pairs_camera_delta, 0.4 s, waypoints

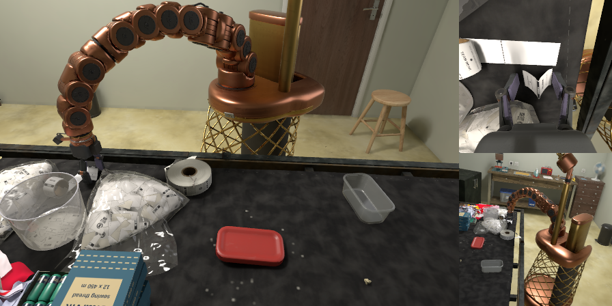R -454 68 937, -1 82 57, 20 -56 81, 63. Camera 608, 1 -82 -57

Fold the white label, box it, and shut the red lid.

position x=-1 y=+5 z=-11 rotation rx=-0.1 ry=+0.1 rz=-0.1 grip=-21
